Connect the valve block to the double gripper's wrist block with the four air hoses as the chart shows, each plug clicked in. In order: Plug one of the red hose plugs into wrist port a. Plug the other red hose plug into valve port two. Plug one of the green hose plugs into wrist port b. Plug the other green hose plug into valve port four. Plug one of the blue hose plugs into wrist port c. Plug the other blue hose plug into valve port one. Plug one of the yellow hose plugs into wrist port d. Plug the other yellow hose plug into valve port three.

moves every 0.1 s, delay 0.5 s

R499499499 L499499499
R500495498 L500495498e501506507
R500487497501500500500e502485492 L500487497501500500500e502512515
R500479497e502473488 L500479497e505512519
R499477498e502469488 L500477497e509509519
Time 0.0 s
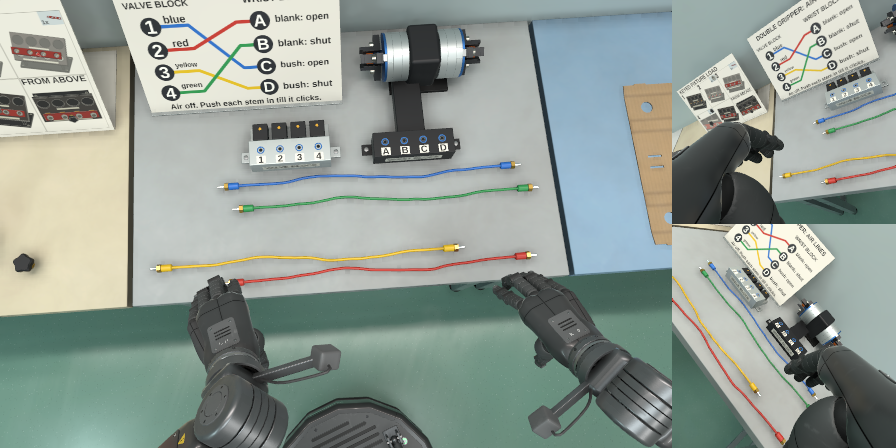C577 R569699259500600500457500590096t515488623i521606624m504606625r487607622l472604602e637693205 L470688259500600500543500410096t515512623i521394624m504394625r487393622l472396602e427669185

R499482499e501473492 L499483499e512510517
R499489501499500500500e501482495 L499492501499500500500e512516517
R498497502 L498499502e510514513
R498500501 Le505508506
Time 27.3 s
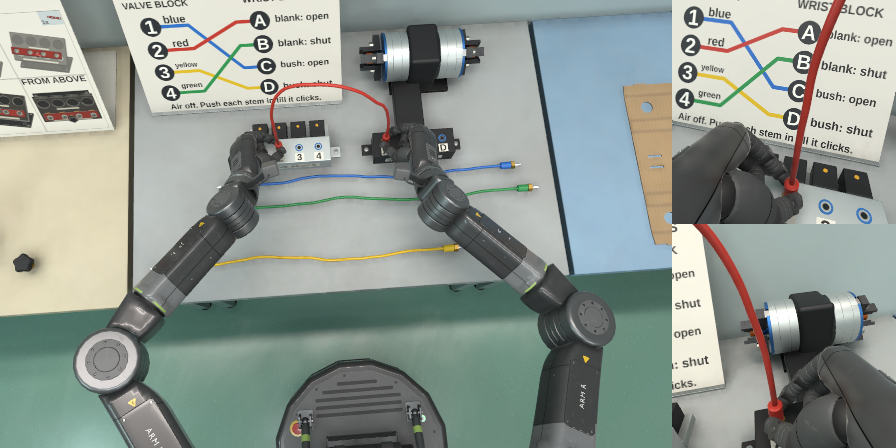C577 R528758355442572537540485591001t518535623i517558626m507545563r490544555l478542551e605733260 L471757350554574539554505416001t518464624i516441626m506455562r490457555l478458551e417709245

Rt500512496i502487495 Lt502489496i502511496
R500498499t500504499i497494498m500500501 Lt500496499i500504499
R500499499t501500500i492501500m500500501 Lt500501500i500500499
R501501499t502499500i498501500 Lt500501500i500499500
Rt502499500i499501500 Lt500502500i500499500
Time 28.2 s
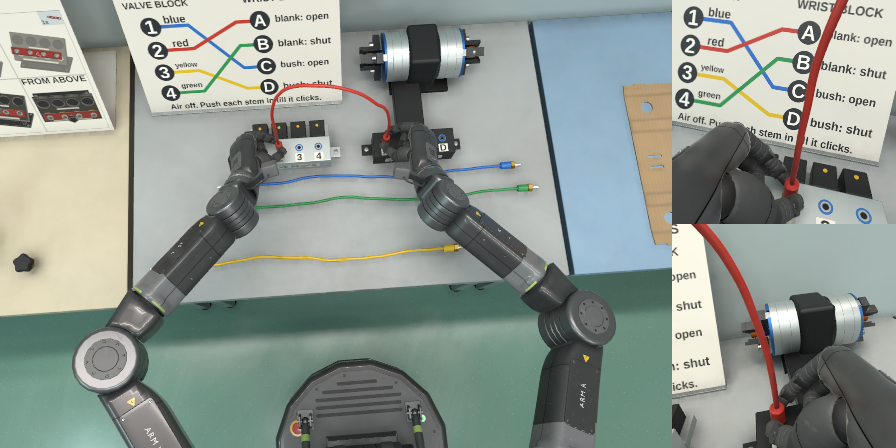C577 R528757355442572537539485591004t516533624i517560626m507545563r490544555l478542551e605733260 L471757350554574539554505416003t518465624i515439626m506455563r490457555l478458551e416709245

Ri500503500m499498507r500497505l501499504 Li500498500m500501504r500501504l501501504
R503496497t499500500r500499507 L499497498m500502505r500501507l501502504
R510489493m500499504l501499503 L496493496t499501500i500501500m500502504r500501505l500500504
R519482489499500498500 L493489493500500501500r500500504l500500504
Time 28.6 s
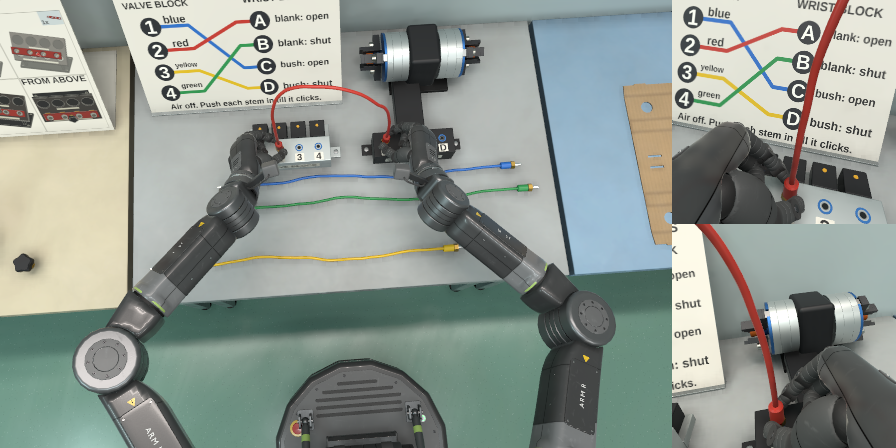C577 R528758355442572537540485591008t517531624i515562625m507545563r490543556l478542551e605733260 L471757350554574539554505416007t518468624i515436626m506455563r490457556l478459551e416709245

R526479487498499491500m500500502r500500502l500499502e522479496 L491486490499501504500m500500502l500500502
R530481487497497485500m500500502l500500502 L490485489497502508500m500499502r500500501
R528486489496496482500 L492487490495503513500
R525492491495497482500 L494490491494504516500
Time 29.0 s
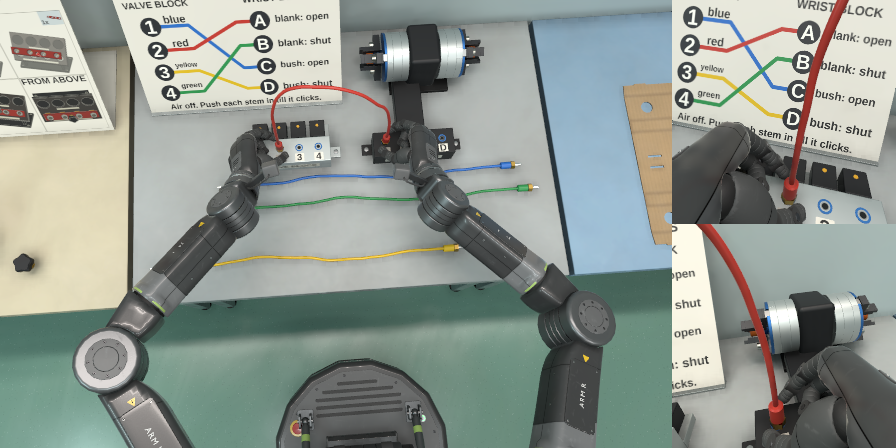C577 R529757354442572537539485591016t515525624i515569625m506543571r490540563l479540556e607732260 L471757350554574539554505416015t516474624i515431626m507457569r490460563l479461556e416708244

R523495493495497481500 L496492491494505518500m500499501e508480504
R523496493495497481500 L496493490494505519500e509479504
R523497493495497481500 L496494489493504519500
R524499493495497481500 L496495488493504519500
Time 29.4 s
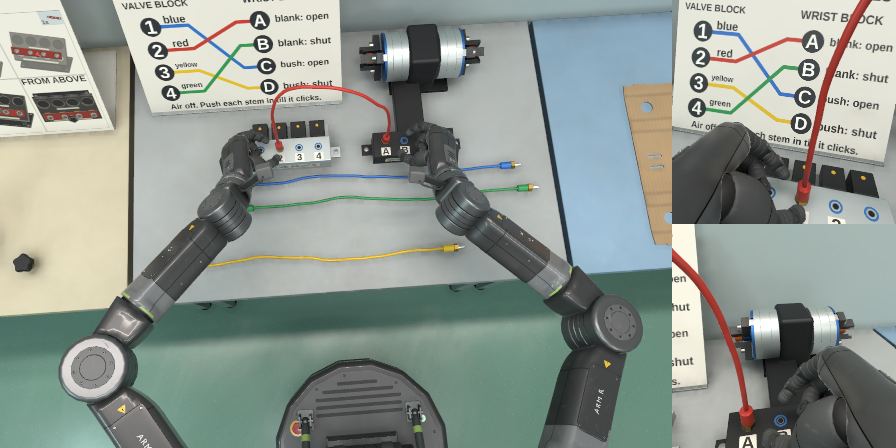C577 R538751350450579535536483592016t515525624i515569625m506543573r490540566l479539558e613726258 L467752347550578537552506415015t515475624i515432625m507458572r490460566l478461559e413705242

R523500493495496481500 L497496488493505519500
R522500493496496482500 L497497488494505519500
R522500493496497482500e501487500 L498499488494504519500
R522500494496497481500 L498499488494504518500
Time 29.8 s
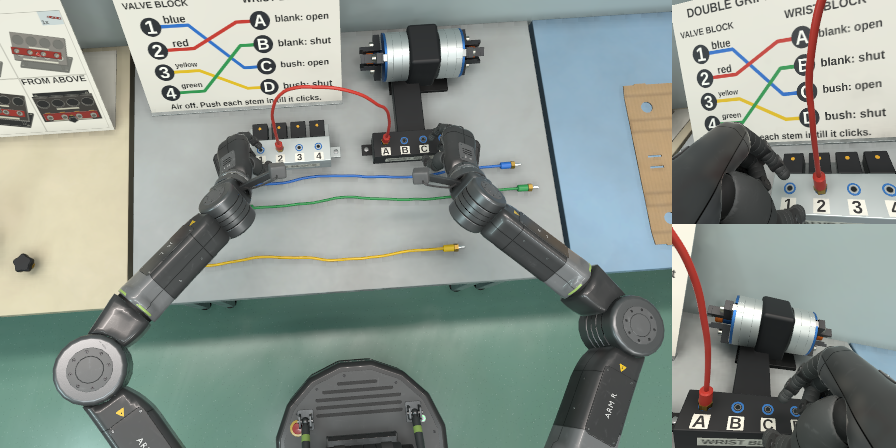C577 R550749346475593526526480595016t515525624i515569625m507543574r490540566l479539559e617717258 L464750342528592526544512411015t515475624i515432625m507457574r490460566l478461559e416695243

R523500494496497481500 L498501488493504519500
R523502493495497482500 L498502488493504519500e517490506
R523501493495497482500 L499502488493504519500e517489506
R523501493496497481500 L499502487493504519500e515492505
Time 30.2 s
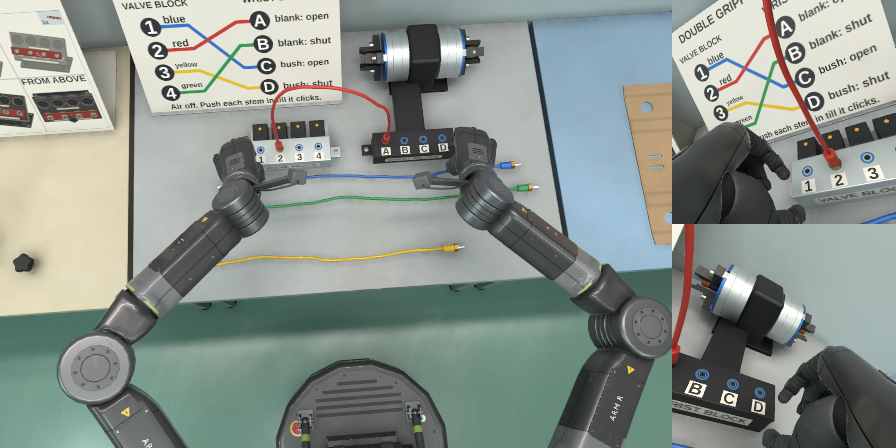C577 R560750344496598520517481597016t515525624i515569625m507543574r490540566l479539559e618714258 L462749338507598517536513407015t515475624i515432625m507457574r490460566l478461559e419691244

R522500493496497481500 L498503488494505518500e516493506
R522502493496497481500 L498506488493505519500e518495507
R522502494496497482500 L498505488494504519500
R523503493496497481500 L499506488494504519500
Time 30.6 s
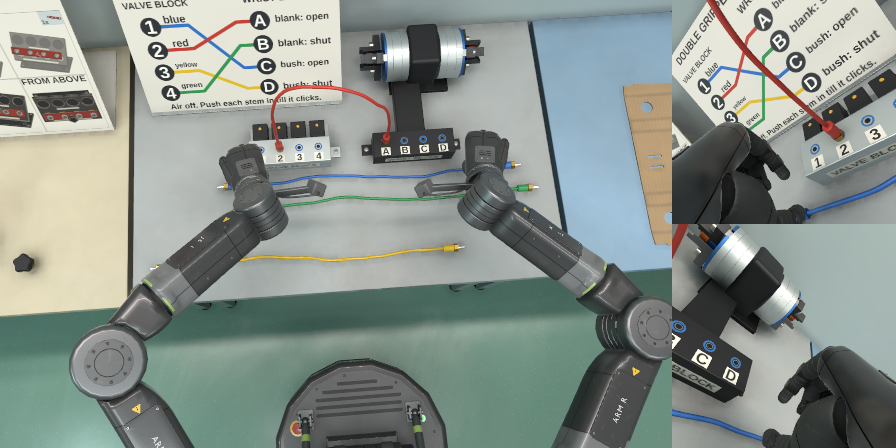C577 R570750341521597515508483598016t515525624i515569625m507543574r490540566l479539559e619710258 L460750333481598508527513404015t515475624i515432625m507457574r490460566l478461559e425686246

R523503493495497481500 L499507489494504518500e516506509
R523506492495497482500 L499509489493504518500e513511509
R525511492496497483500 L498513490494504517500e512515509
R523515493497497486500 L498515492495503515500e509518508
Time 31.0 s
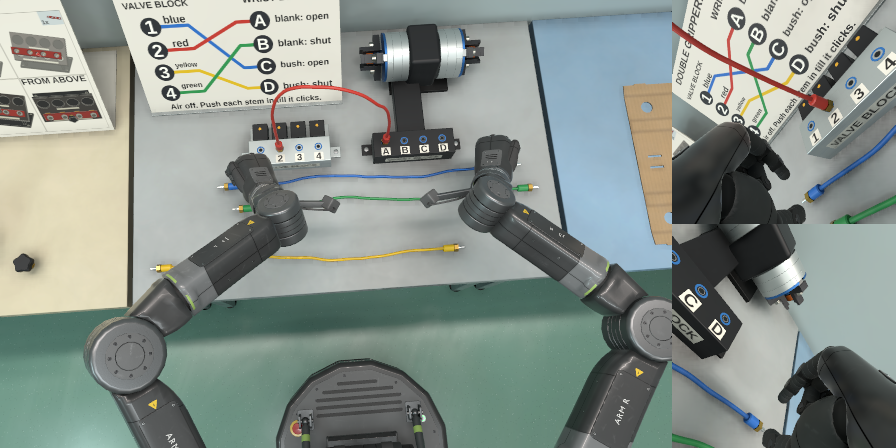C577 R581751339546588511499488599016t515525624i515569625m507543574r490540566l479539559e619707257 L458751328456590501517509402015t515475624i515432625m507457574r490460566l478461559e431683249

R517517495498499492500 L499514495497502509500e504518506
R508515497 L499509498
R502509498500500499500
L499500499500500500500
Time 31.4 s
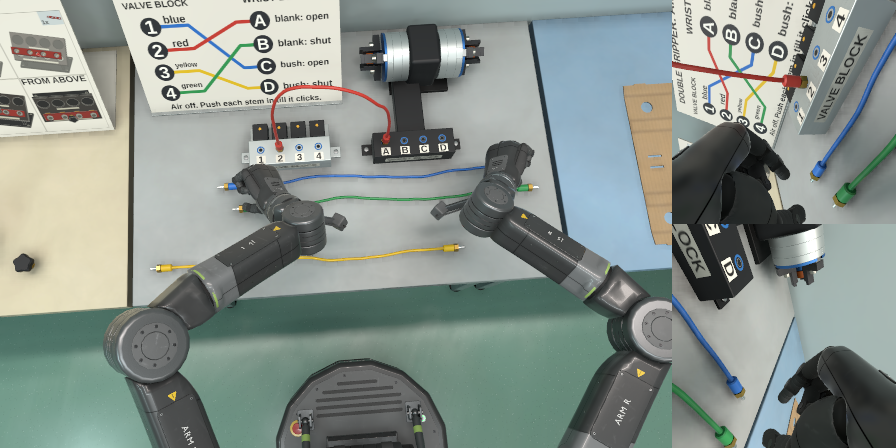C577 R592753336567574508493496600016t515525624i515569625m507543574r490540566l479539559e620706256 L457754323434575496509504401015t515475624i515432625m507457574r490460566l478461559e437684252

hold
hold
hold
hold
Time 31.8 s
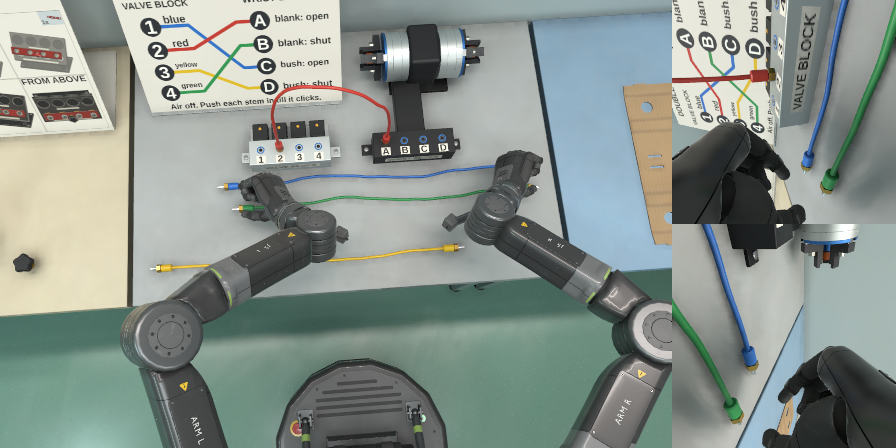C577 R599759334576564508490500600016t515525624i515569625m507543574r490540566l479539559e623709255 L456759321424564495506500400015t515475624i515432625m507457574r490460566l478461559e440691255

R498498499
hold
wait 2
R500502498 L499503499
R501506497 L499507499
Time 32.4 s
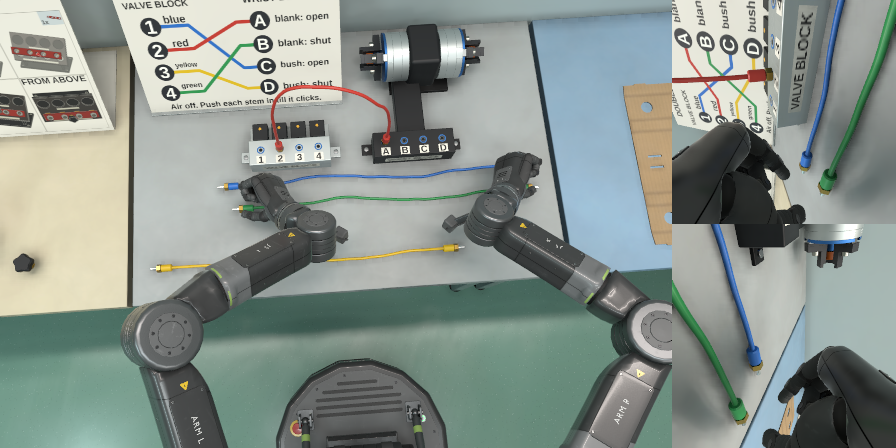C577 R600760334576564508490500599016t515525624i515569625m507543574r490540566l479539559e623709255 L456760321424564495506499400015t515475624i515432625m507457574r490460566l478461559e440691255

R501513497500502500500 L499514500501499500500
R501517497 L499518501501498500500
R501520498e496507502 L499521500
R500518498500501500500 L499518499
R499512499 L499513498
